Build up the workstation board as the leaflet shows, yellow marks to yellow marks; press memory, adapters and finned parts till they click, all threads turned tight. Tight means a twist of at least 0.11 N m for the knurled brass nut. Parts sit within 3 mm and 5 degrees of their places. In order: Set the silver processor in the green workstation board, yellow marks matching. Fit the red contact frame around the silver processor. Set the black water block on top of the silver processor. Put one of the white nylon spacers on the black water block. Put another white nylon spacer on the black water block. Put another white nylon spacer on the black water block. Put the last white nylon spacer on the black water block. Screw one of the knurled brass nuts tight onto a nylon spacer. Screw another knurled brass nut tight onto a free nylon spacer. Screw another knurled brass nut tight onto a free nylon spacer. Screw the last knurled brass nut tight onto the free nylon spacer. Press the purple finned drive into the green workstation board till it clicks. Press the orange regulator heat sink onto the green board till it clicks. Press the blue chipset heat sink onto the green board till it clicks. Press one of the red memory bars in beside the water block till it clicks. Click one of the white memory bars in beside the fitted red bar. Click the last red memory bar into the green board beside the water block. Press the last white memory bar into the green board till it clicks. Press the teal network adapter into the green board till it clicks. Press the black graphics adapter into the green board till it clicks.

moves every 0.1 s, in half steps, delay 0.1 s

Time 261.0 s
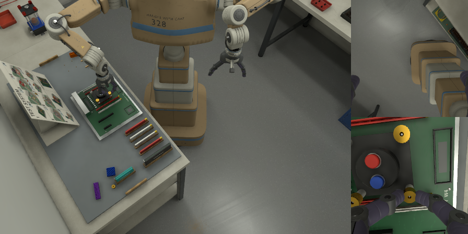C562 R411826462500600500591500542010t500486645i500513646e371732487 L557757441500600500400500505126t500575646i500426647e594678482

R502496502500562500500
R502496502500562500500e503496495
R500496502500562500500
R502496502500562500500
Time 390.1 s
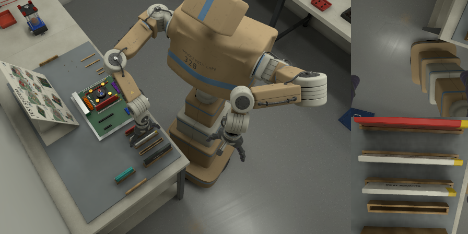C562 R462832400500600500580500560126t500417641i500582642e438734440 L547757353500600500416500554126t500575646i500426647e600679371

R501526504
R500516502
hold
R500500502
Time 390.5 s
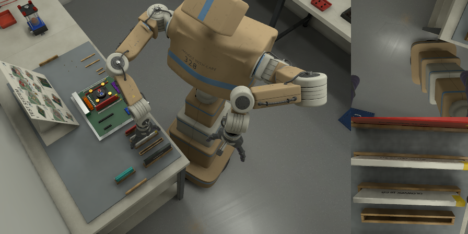C562 R462837400499600501580500560126t500417641i500582642e440738439 L547757353500600500416500554126t500575646i500426647e600679371

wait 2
Rt500514505i500488505
hold
Ri500488504
Rt500500501i500495502
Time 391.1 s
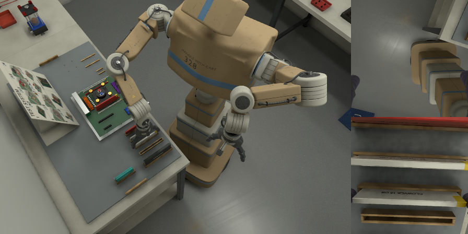C562 R462837400499600501580500560126t500426645i500575645e440739439 L547757353500600500416500554126t500575646i500426647e600679371

Rt500510504i500469507
Rt500530506i500441503
Rt500548504i500421492
Ri500423492
R501494504t500552504i500421487
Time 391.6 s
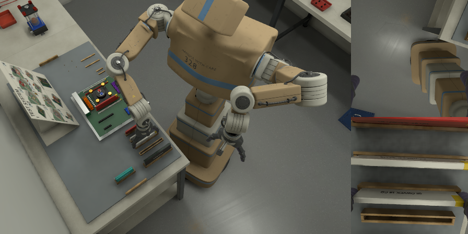C562 R462837400499600501580500560126t500427645i500571646e440739439 L547757353500600500416500554126t500575646i500426647e600679371

R501486504
R499472504t500551504
R497458505
R488448512
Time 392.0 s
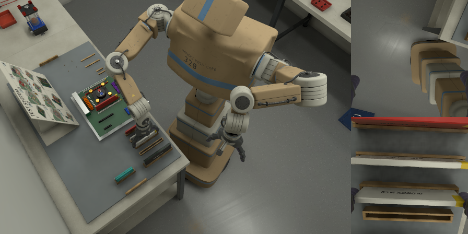C562 R462835400499600500580500560126t500427646i500571646e439737440 L547757353500600500416500554126t500575646i500426647e600679371

R475448527e470460522
R455454543
R440468558
R427478569
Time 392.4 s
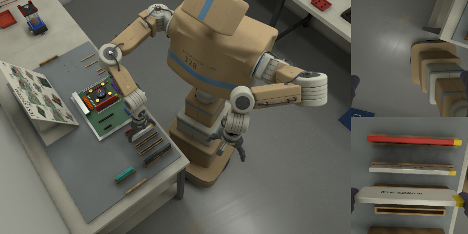C562 R456825405499600500580501560126t500427646i500571646e432729445 L547757353500600500416500554126t500575646i500426647e600678371

R424486573
R421490576
R421494576500500498500
R419496576e457494587
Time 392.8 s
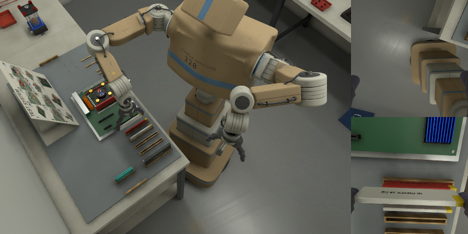C562 R441822419499600500580500560126t500427646i500571646e419726461 L547757353500600500416500554126t500575646i500426647e600678371

R419498576e465494586
R422500574e472496580
R424504573e480500577
R431506564
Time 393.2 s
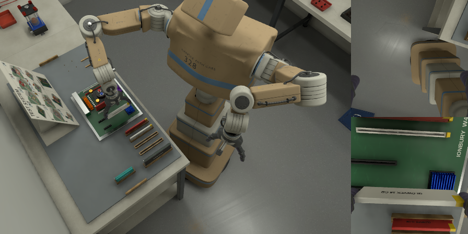C562 R424822435501600500580500560126t500427646i500571646e411726480 L547757353500600500416500554126t500575646i500426647e600679371

R445512553
R462510538
R480508522
R492504510
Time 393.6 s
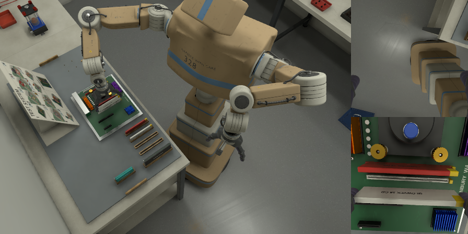C562 R411824446501600500580499560126t500427646i500571646e409727492 L547757354500600500416500554126t500575646i500426647e600679371

R500500502
hold
hold
hold
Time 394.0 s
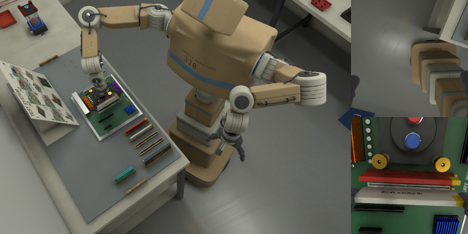C562 R410825448500600500580500560126t500427646i500571646e409727493 L547757353500600500416500554126t500575646i500426647e600679371

hold
hold
R506496499
hold
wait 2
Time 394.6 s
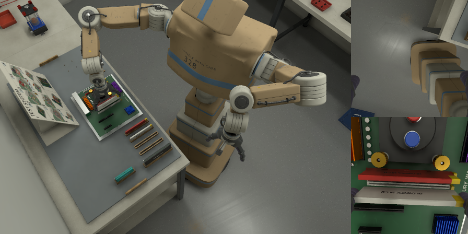C562 R410825447500600500580500560126t500427646i500571646e409727493 L547757353500600500416500554126t500575646i500426647e600679371

R504498499
R506500497500502502500
R506502497
R504504499
R502504502
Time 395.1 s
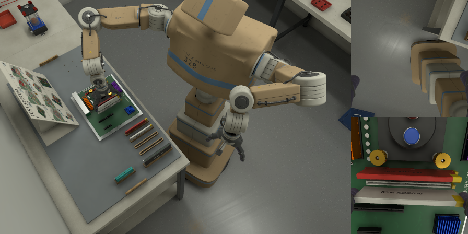C562 R411826447500600500580500560126t500427646i500571646e409727492 L547757353500600500416500554126t500575646i500426647e600679371

R500506502
R500506502
R502506502
R504506499
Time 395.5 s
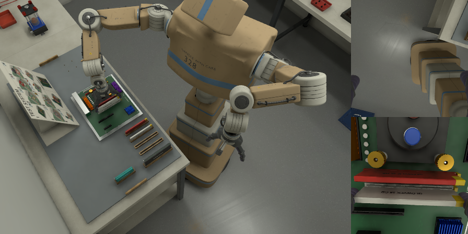C562 R411828447500600500580500560126t500427646i500571646e409728492 L547757353500600500416500554126t500575646i500426647e600679371

R502506500
R502506502
R502508502i500422488
R502496502500500500500
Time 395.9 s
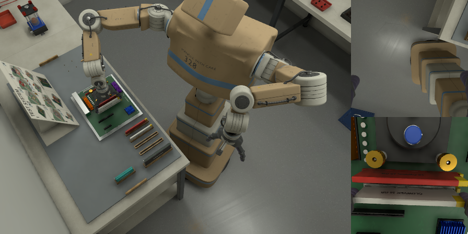C562 R411829446499600500580501560126t500427646i500571646e409729491 L547757353500600500416500554126t500575646i500426647e600679371

hold
hold
hold
hold
hold
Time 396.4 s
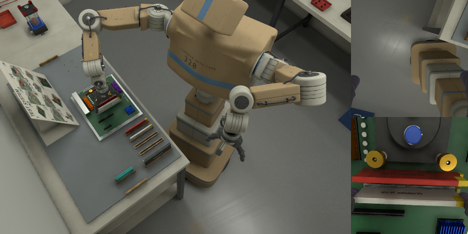C562 R411829446499600500580501560126t500427646i500571646e409729491 L547757353500600500416500554126t500575646i500426647e600679371

R502494502
R502492502
hold
hold
hold
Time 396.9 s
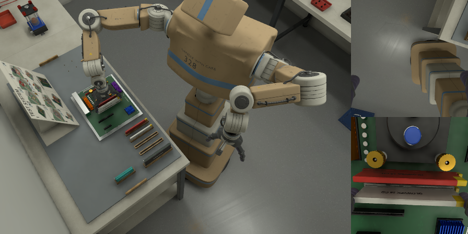C562 R411829447500600500580500560126t500427646i500571646e409729492 L547757353500600500416500554126t500575646i500426647e600679371

R502496502
R501496504
R501498504
R500502502498500500500
R502506502
R502506502
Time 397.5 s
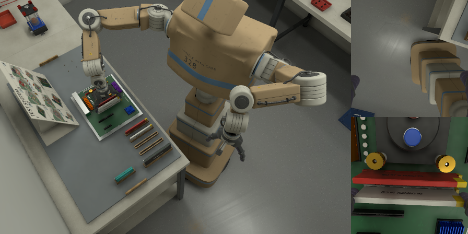C562 R410829447500600499580501560126t500427646i500571646e409729492 L547757353500600500416500554126t500575646i500426647e600679371

R502504502
hold
hold
R502504502t500553503i500421487
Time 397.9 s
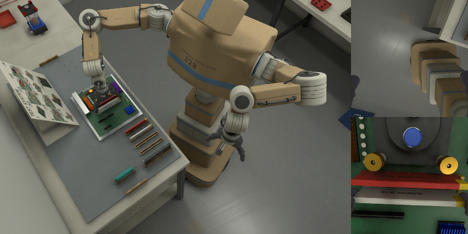C562 R410830447499600499580501560126t500427646i500571646e409730492 L547757353500600500416500554126t500575646i500426647e600679371

R502506502
R502508502
R502510502
hold
hold
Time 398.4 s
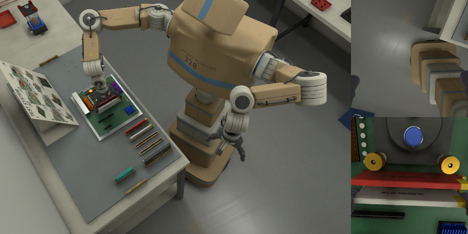C562 R410831447499600499580501560126t500429646i500572645e409730492 L547757353500600500416500554126t500575646i500426647e600679371

hold
R501514506
R501518506
R501518508i500418487
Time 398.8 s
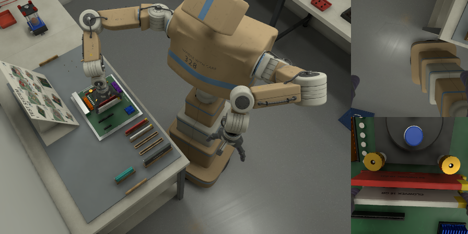C562 R410831447499600499580501560126t500429646i500572645e409730492 L547757353500600500416500554126t500575646i500426647e600679371

R502522510
hold
hold
hold
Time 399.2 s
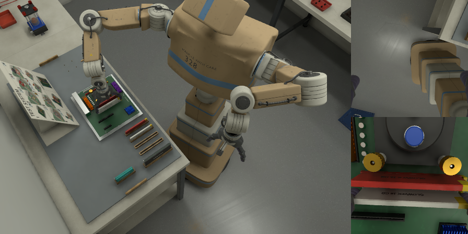C562 R410831447500600499580501560126t500429646i500572645e409731492 L548757353500600500416500554126t500575646i500426647e600679370

hold
R503512507
R503506506
R503500504
R503494504
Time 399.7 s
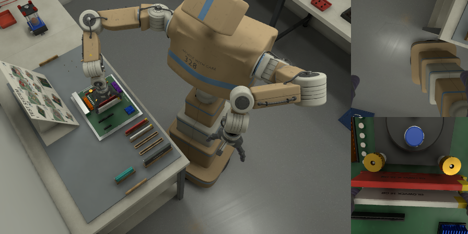C562 R410831447500600499580500560126t500429646i500572645e409730492 L547757353500600500416500554126t500575646i500426647e600679371

R503494504
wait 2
Rt500526505i500456504
Rt500501500i500500501
Rt500498500i500502500
R502494502t500497500i500504500
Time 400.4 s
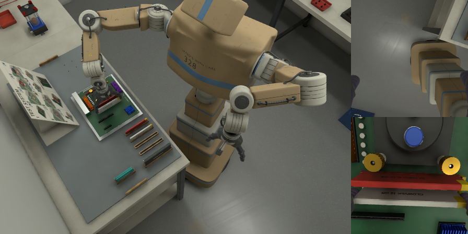C562 R410831447500600499580500560126t500426645i500573645e409730492 L547757353500600500416500554126t500575646i500426647e600679371

Rt500492497i500509497
Rt500492496
Ri500504498
Rt500499500i500500501
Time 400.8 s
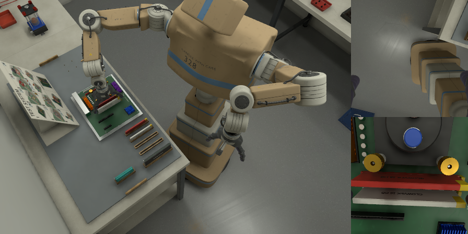C562 R410831447500600499580501560126t500418642i500582642e409730492 L547757354500600500416500554126t500575646i500426647e600679371

Rt500502501i500498501
hold
R502492502
R502486502
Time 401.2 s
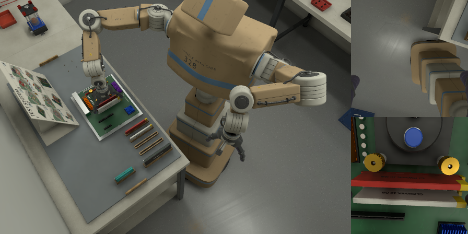C562 R410831447499600499580501560126t500419642i500580643e409730492 L547757353500600500416500554126t500575646i500426647e600679371

R504472499
R506456499
R517446491t500498499i500502499
R533450480
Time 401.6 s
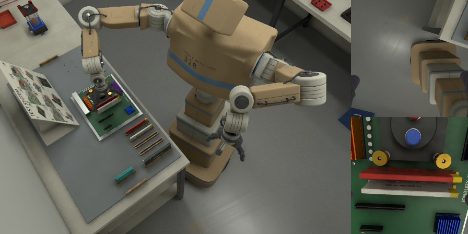C562 R411824447499600499580501560126t500419642i500580643e409728494 L547757353500600500416500554126t500575646i500426647e600679371

R554460463
R572478448502498500500i500501499e511484431
R586490437e518488411
R591496434
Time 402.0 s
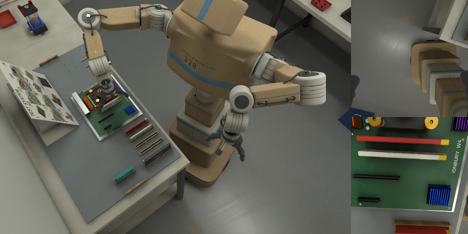C562 R422818438499600499580501560126t500417641i500581642e410724486 L547757353500600500416500554126t500575646i500426647e600679371

R593502434
R592512436
R581516442
R565522453
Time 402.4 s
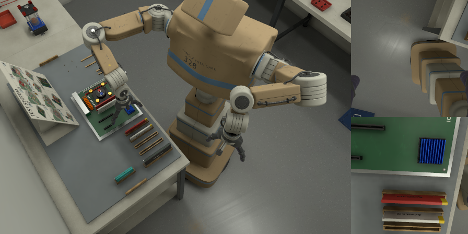C562 R441819423499600500580501560126t500417641i500582642e416725466 L547757353500600500416500554126t500575646i500426647e600679371

R545522469
R524516485
R509508496
R502504502
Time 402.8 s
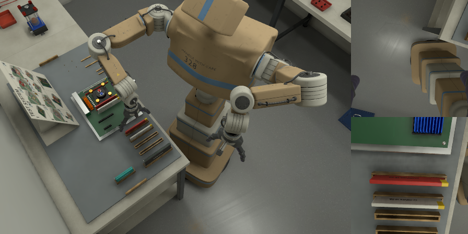C562 R449824417499600500580501560126t500417641i500582642e422728456 L547757353500600500416500554126t500575646i500426647e600679371

hold
R500498502500500500500
hold
R500502502
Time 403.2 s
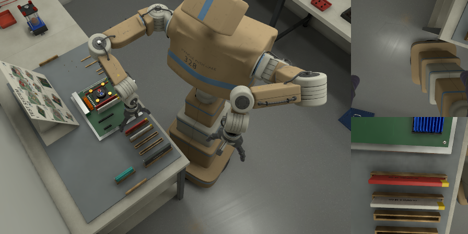C562 R449824417500600500580501560126t500417641i500582642e422729456 L547757353500600500416500554126t500575646i500426647e600679371

R499512504
R497524505
R496534503500500498500
R498540502
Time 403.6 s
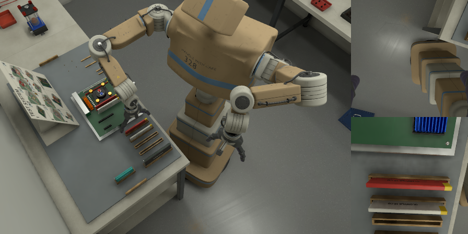C562 R448828418500600500580500560126t500417641i500582642e422731456 L547757353500600500416500554126t500575646i500426647e600679371

R498538502500500500500e508520490
R501532504
R500520502
R502510502
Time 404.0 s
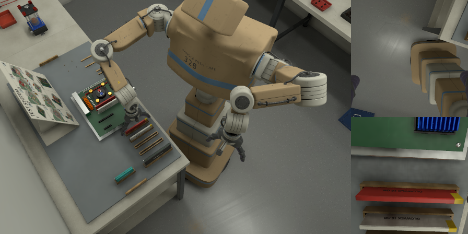C562 R448836418500600500580500560126t500417641i500582642e423735455 L547757353500600500416500554126t500575646i500426647e600679371

hold
hold
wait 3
R499498504
hold
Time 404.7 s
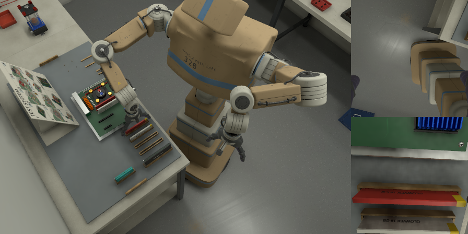C562 R448837418500600500580500560126t500417641i500582642e424737455 L547757353500600500416500554126t500575646i500426647e600679371

hold
hold
Rt500513505i500489505
hold
Ri500490504
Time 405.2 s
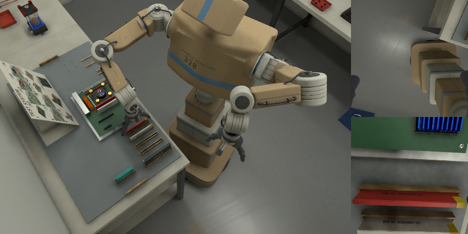C562 R448837418500600500580500560126t500419642i500580643e423737455 L547757353500600500416500554126t500575646i500426647e600679371

Rt500502501i500496502
Rt500509504i500469507
Rt500529506i500440503
Rt500547504i500420492
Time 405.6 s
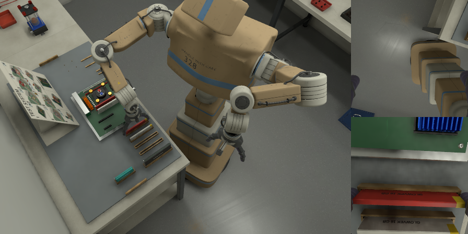C562 R448837418500600500580500560126t500425645i500572646e423737455 L547757353500600500416500554126t500575646i500426647e600679371

Rt500549504i500424492
R500494502t500553503i500422487
R500486502t500551504
R500472502
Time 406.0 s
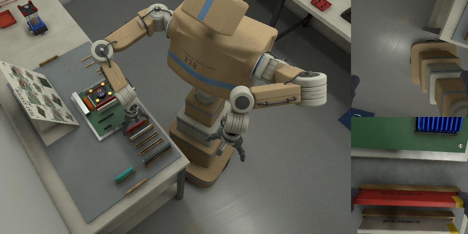C562 R448837418500600500580500560126t500428646i500571646e423736455 L547757353500600500416500554126t500575646i500426647e600679371

R499456504
R490444512
R476438525
R461440542
